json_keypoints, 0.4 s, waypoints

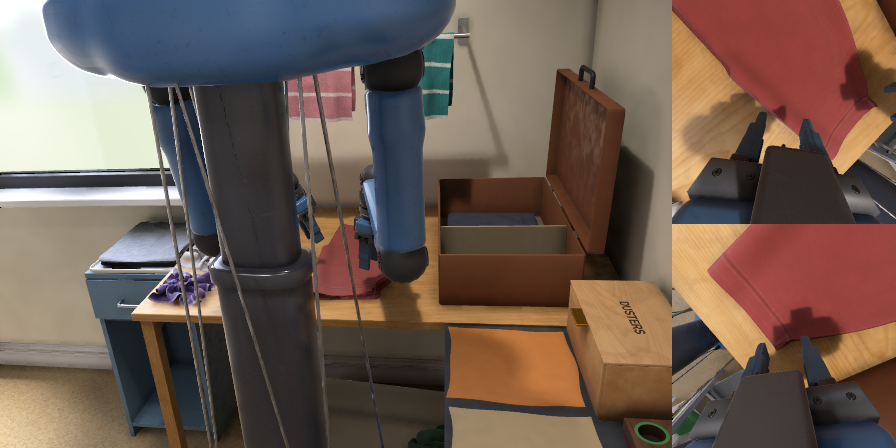R 344 -108 853, 2 12 -99, 94 -33 -2, 47. L 463 68 867, 10 -35 -93, -79 -60 14, 48. Base. Camera -979 -346 1516, 90 22 -38, 20 -98 -8
{"right": {"points": [342.3, -122.4, 971.9, 313.0, -96.6, 853.7, 375.8, -118.5, 852.1]}, "left": {"points": [451.5, 110.4, 978.4, 436.2, 47.7, 871.6, 490.1, 88.6, 861.7]}, "base": [0.0, 0.0, 0.000]}

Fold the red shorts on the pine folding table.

{"right": {"points": [337.5, -127.1, 965.7, 304.3, -99.1, 848.4, 374.1, -111.1, 847.2]}, "left": {"points": [394.1, 93.4, 969.2, 368.2, 42.5, 858.3, 431.5, 67.8, 852.9]}, "base": [0.0, 0.1, 0.000]}
